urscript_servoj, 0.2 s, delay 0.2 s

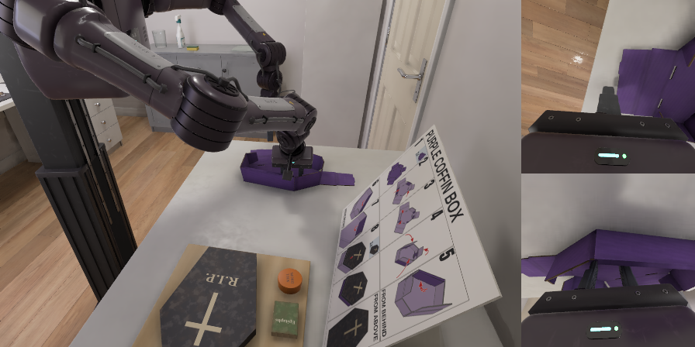R joints 62 23 -91 76 -47 -7 53, 500 34 818, 8 46 -88, -99 16 -1, 38. L joints 89 47 -122 98 -58 -5 -39, 446 247 841, 1 0 -100, 2 -100 0, 0. Torso joints 791. Base. Camera 388 -748 1320, 2 84 -54, 100 -3 -2
servoj([1.0792, 0.3932, -1.5880, 1.3346, -0.8201, -0.1205, 0.9298]) # right
rq_move(166) # right
servoj([1.5528, 0.8208, -2.1235, 1.7159, -1.0039, -0.0942, -0.6779]) # left
rq_move(255) # left
set_torso([0.791])
set_base([0.000, 0.000, 0.0000])

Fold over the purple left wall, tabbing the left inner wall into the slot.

servoj([1.0708, 0.3836, -1.5984, 1.3194, -0.8081, -0.1282, 0.9196]) # right
servoj([1.5516, 0.8135, -2.1211, 1.7066, -1.0056, -0.0892, -0.6782]) # left
